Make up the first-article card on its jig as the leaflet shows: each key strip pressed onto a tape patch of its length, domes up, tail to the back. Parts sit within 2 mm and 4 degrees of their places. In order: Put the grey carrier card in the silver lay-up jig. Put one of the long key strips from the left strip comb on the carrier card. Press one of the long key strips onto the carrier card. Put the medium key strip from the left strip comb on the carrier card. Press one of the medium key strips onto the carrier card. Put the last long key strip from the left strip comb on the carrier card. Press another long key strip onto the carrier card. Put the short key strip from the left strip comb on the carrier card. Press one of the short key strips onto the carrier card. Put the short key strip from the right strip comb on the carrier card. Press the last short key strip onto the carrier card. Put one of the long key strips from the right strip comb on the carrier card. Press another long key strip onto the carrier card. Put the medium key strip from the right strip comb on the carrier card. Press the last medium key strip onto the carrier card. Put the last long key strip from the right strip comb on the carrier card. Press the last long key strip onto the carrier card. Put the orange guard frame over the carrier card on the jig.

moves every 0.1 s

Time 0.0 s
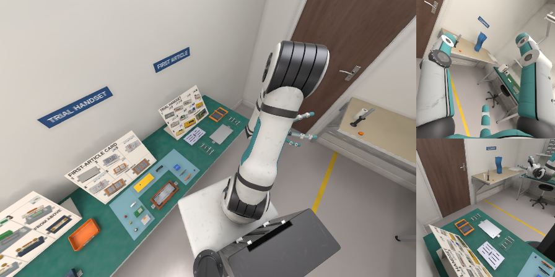C555 R616642368599507515513524404158t500410647i585472647m553573647r447573647l415472647e543542323

R500499499
B501497505
B505491516
B511482532
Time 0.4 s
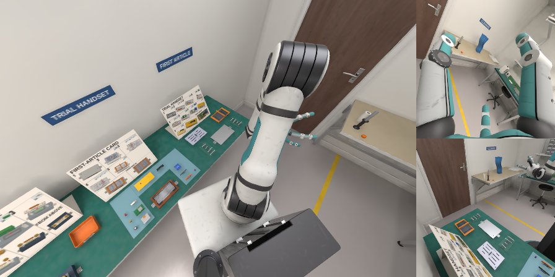C554 R616641368599507515513524404158t500410647i585472647m553573647r447573647l415472647e544542323

B516474547
B520467558
B523464566
B524462570
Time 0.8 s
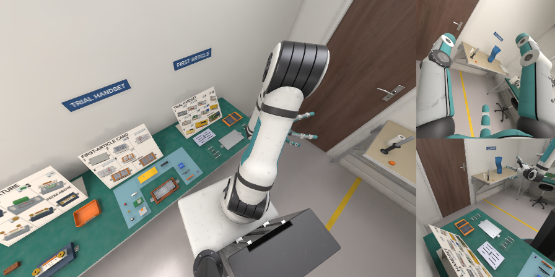C555 R615642368599507515513524404158t500410647i585472647m553573647r447573647l415472647e543542321

B524463569
B522465564
B519470555
B514477543
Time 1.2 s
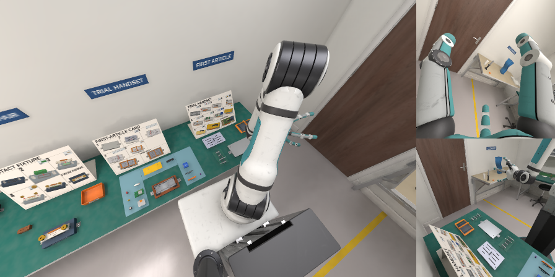C555 R615642368599507515513524404158t500410647i585472647m553573647r447573647l415472647e542542321

B509485528
B504494512
hold
hold
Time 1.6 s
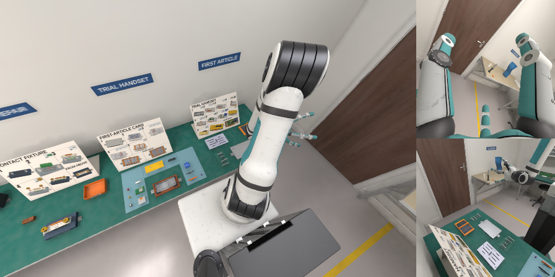C555 R615642368599507515513524404158t500410647i585472647m553573647r447573647l415472647e543542323

hold
hold
R497503503505501503500t500502500i498501500m499499500r501499500l502501500
R493506505512502506500t500505500i495502500m497496500r503496500l505502500
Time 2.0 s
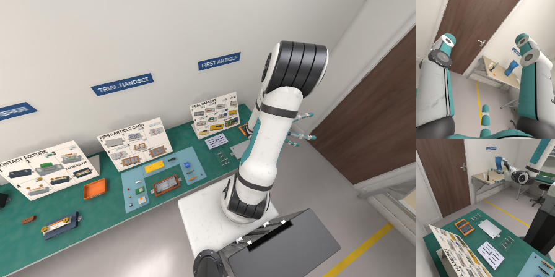C555 R614643369598509515512530405158t500411647i584473647m552572647r448572647l416473647e542542323

R489508508518504508500t500508500i492503500m495493500r505493500l508503500
R486510511521505510500t500510500i491503500m494492500r506492500l509503500
R484511512522505511500t500510500i490503500m494491500r506491500l510503500
R484512512523506512500t500508500i490503500m494491500r506491500l510503500
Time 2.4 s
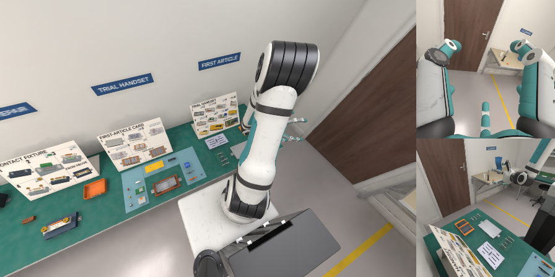C555 R608648373597520512499558419137t500423647i573476647m545562647r455562647l427476647e539543324

R484512512522506512500t500506500i490503500m494491500r506491500l510503500
R484510511520505511500t500505500i490503500m494491500r506491500l510503500
R487507508515504508500t500506500i490503500m493491500r507491500l510503500
R490505506512504506500t500507500i490503500m493491500r507491500l510503500
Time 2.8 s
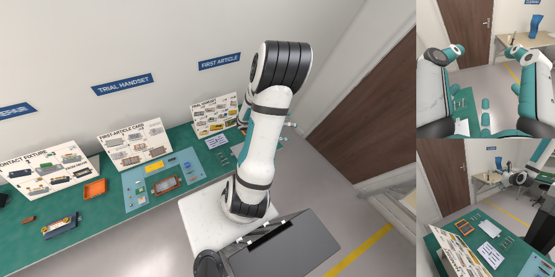C555 R602652378595530512483576438115t500431647i561480647m537551647r463551647l439480647e536542325

R488507507514505507500t500508500i489503500m493491500r507491500l511503500
R483509510518506510500t500508500i489504500m493491500r507491500l511504500
R479511512520507512500t500508500i489504500m493491500r507491500l511504500
R477511513521508512500t500509500i489504500m493491500r507491500l511504500
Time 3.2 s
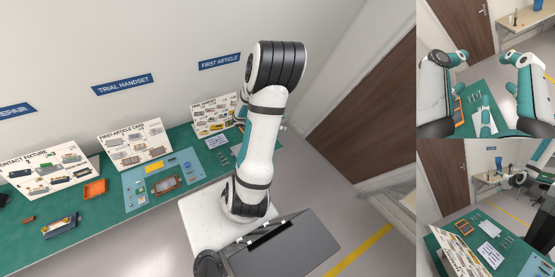C555 R594657383591541512466586463091t500441647i549484647m529541647r471541647l452484647e534542325

R475511514521509512500t500509500i489504500m493490500r507490500l511504500
R474510514521509513500t500509500i489504500m493490500r507490500l511504500
R473510514521510513500t500510500i488504500m493490500r507490500l512504500
R472509513520510514500t500511500i489503500m497495500r504495500l511503500
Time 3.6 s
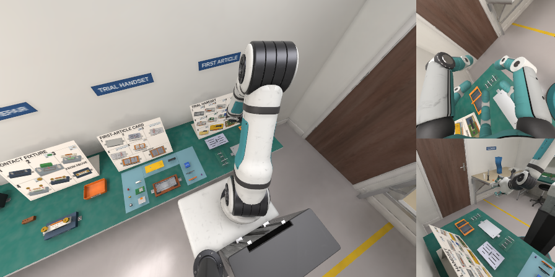C555 R582662389584553514447585496065t500452647i536489647m521530647r479530647l464489647e530543326

R471509514520510514500t500511499i494502499m496495499r504495499l506502499
R470508514520511514500t500511499i496501499m497496499r503496499l504501499
R468508514519512514500t500511500
R467507514518512514500t500505498i491503497m495493497r505493497l509503497
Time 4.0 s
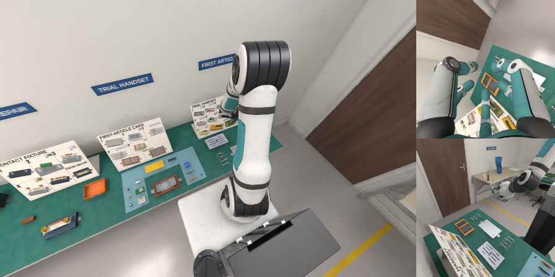C555 R568666396574565518433568530049t500466647i530490646m518526646r482525646l470490646e527543325

R467507513518512515500t500499500i499500500m500499500r500499500l501500500
R466506514518512516500t500501501
R465505513517513516500t500503500i498501500m499498500r501498500l502501500
R463505513516513516500t500512496i485505494m491488494r509488494l515505494
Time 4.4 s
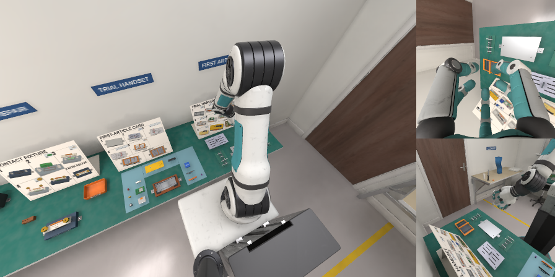C555 R552669402562575523429541558043t500468646i527491646m517523646r483523646l473491646e523542325

R462504513516513516500t500501500i501500501m500501501r499501501l499500501
R461503513515514516500t500499501i505498502l495498502
R460501513514514517500
R460500512514514518500m503504501
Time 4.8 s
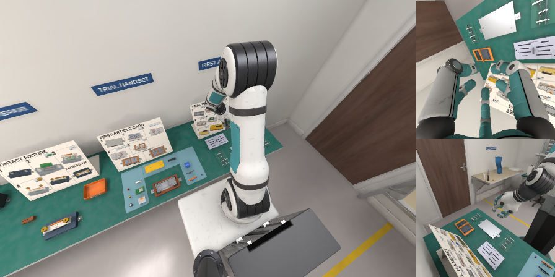C555 R534671408548583529438509578044t500469646i528491646m517524647r482524647l472491646e520543324

R462499511513514517500
R464500510512513516500r500501500
R473500507509510512500
R483499505505506508500
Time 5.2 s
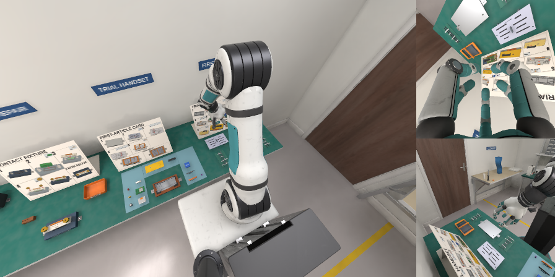C555 R520671412537586534453485587046t500469646i529490647m518525646r482525647l471490647e517543324

R494499502502502504500
hold
hold
R501499499
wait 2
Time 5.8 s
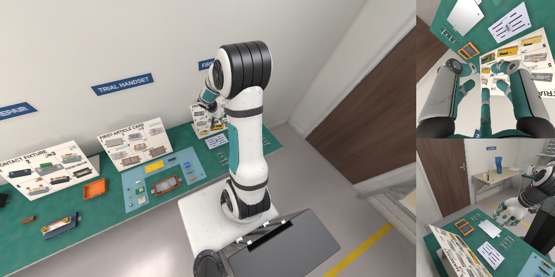C555 R518671413535587535454484587046t500469646i529490647m518525646r482525647l471490647e517543323

hold
R502499498
hold
R501499499
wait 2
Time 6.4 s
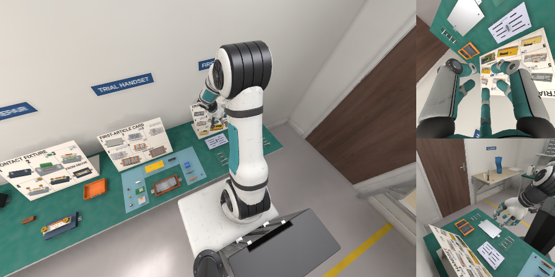C555 R519671412535587535454484587046t500469646i529490647m518525646r482525647l471490647e517542323

R501500499
R501504499e500505500
R501510499e500511500
R501515499e500517500
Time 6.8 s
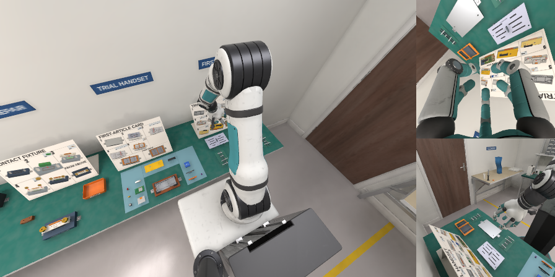C555 R518671412535587535454484587046t500469646i529490647m518525646r482525647l471490647e517542323

R501519499e500520500
R501523499e499523502
R501526500e499524504
R501523500e499523502
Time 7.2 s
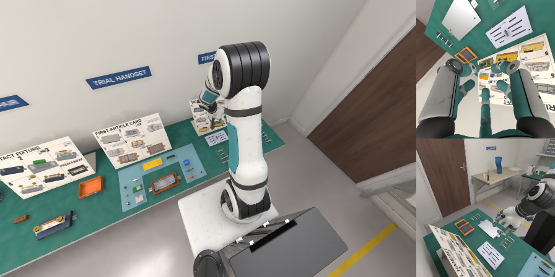C555 R518673412535587535454484587046t500469646i529490647m518525646r482525647l471490647e517542324

R501522499e500522501
R501519499e500521499
R501521499e500522500
R501521499e500522501
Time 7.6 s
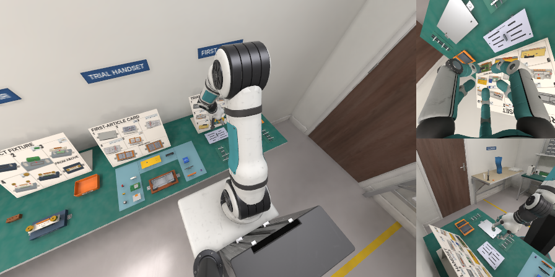C555 R518673412535587535454484587046t500469646i529490647m518525646r482525647l471490647e517542324

R501520499e500521500
R501519500e500521500
R501520499e500521500
R501520499e500521500
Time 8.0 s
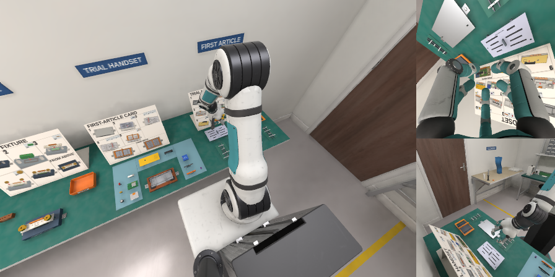C555 R519673412535587535454484587046t500469646i529490647m518525646r482525647l471490647e517542324

R501521499e500521500
R501520500e500521500
R501520499e500521500
R501519499e500521500
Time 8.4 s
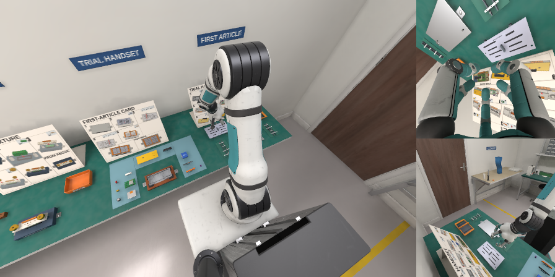C555 R519673412535587535454484587046t500469646i529490647m518525646r482525647l471490647e517542324

R501520499e500521500
R501519500e500521500
R501518500e500520499
R501515499e501519497
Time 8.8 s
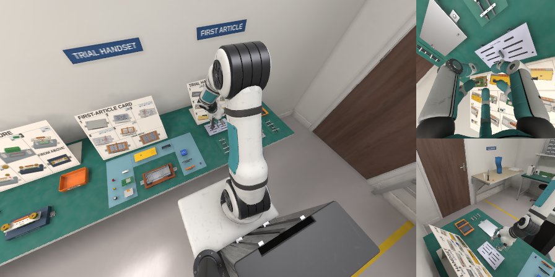C555 R519672412535587535454484587046t500469646i529490647m518525646r482525647l471490647e517542324

R501510499e501514497
R501504499
hold
hold
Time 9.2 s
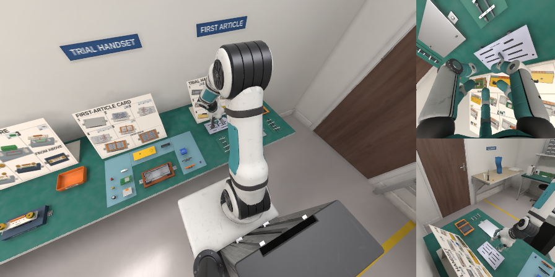C555 R519671412535587535454484587046t500469646i529490647m518525646r482525647l471490647e517542323

hold
hold
R501504502498500503500t500501500i499501500m500499500r501499500l501501500
R501510506495500506500t500504500i497501500m498497500r502497500l503501500
R503516511491500509500t500505498i492503497m495494497r505493497l508503497
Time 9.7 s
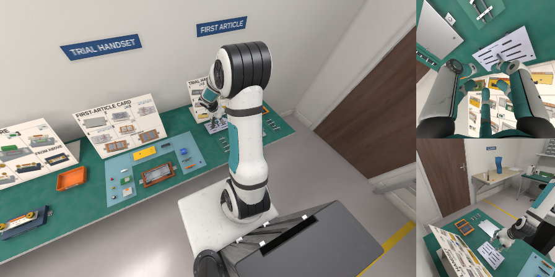C555 R519673414532589532455485588044t500470646i528491647m518524646r483524647l472491647e518544326

R503520514489500511500t500501500i499500500m499500500r501499500l501500500
R503522515488500512500t500501500i498500500m499499500r501498500l502500500
R503522516488500513500t500507498i491503496m495492497r506492496l509503496
R503522516488500513500t500500501i501500501m501500501r500500501l499500501
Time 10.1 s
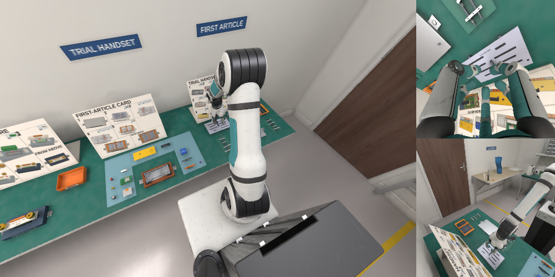C555 R519683420516598515457493590035t500474646i523492646m515521646r486520646l477492646e521551337

R503521515489500513500t500501500i497501499m499498499r502498499l503501499
R502517511491500511500t500497501i505498502m503504502r496505502l495498502
R501512507494500508500m501502501
R501505503
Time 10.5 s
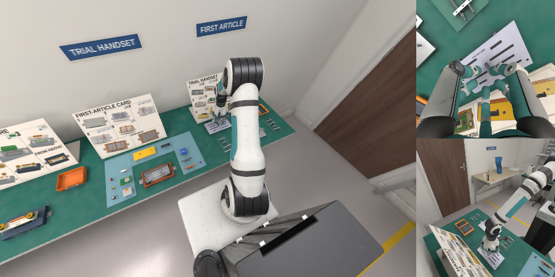C555 R519691424501600501458499591036t500474646i524492646m515521646r485521646l476492646e525561347

Rt500499501r499501501
R500499500500500500500i501500501l499500501
hold
hold
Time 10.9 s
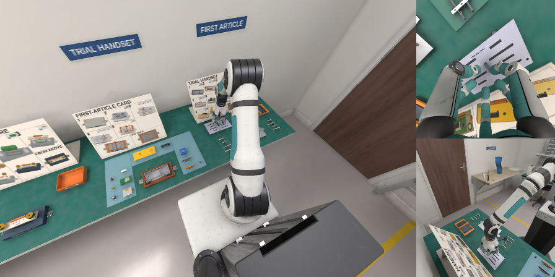C555 R519691425500600500457500590038t500473647i526492647m516521646r484522647l474492647e525562348

R498503499500499500500
R496506499500498500500
R494510499500497500500
R494513499500496500500
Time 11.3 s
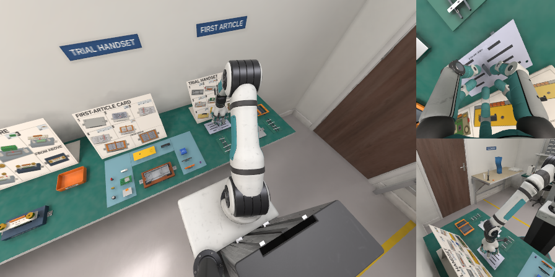C555 R517694425500600500455500589038t500473647i526492647m516521646r484522647l474492647e524563349

R496513499
R499511499
R500508499
R500506499
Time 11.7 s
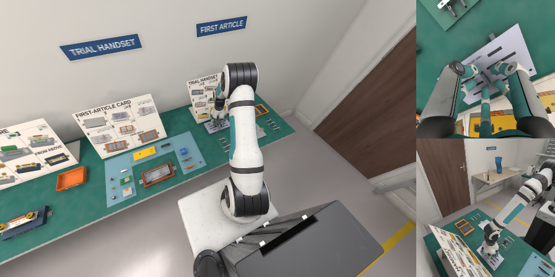C555 R516699425500600500453500588038t500473647i525492647m516521646r484522647l475492647e523566351

Rt500502500i498501500m499499501r501499500l502501500
Rt500505500i495502500m498497500r503496500l505502500
Rt500505500m497496500
Rt500505500i495502500m497496500r503496500l505502500
